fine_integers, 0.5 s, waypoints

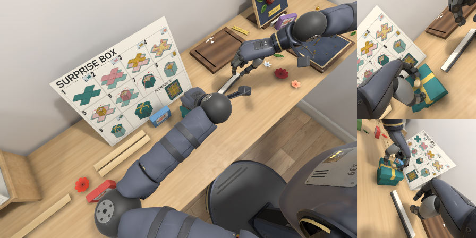R 470 -118 143, 14 16 -98, 63 75 21, 4, tips 15 33 124, 16 61 125, 6 44 74, -10 40 66, -21 39 60. L 468 71 97, 0 -2 -100, -98 19 -1, 43, tips 15 -16 124, 24 -72 125, 7 -75 125, -10 -40 64, -21 -39 59. Base. Camera 255 275 653, 36 -20 -91, -60 -80 -6
47005,-11805,14292,10460,28689,3054,399,1468,3309,12426,1566,6059,12533,610,4357,7427,-986,4028,6629,-2091,3930,5976,46790,7067,9672,19861,-24196,285,4298,1493,-1585,12378,2392,-7244,12516,659,-7522,12474,-1014,-4049,6428,-2139,-3919,5905,0,0,0

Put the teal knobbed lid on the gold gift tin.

47002,-11873,14194,10429,28699,3033,386,1472,3341,12447,1501,6114,12555,669,4342,7389,-1041,4035,6561,-2063,3932,5982,46992,10667,14672,18309,-25625,726,3903,1472,-1979,12417,2360,-7371,12532,647,-7273,12420,-1009,-3995,6540,-2114,-3937,5916,31,0,9
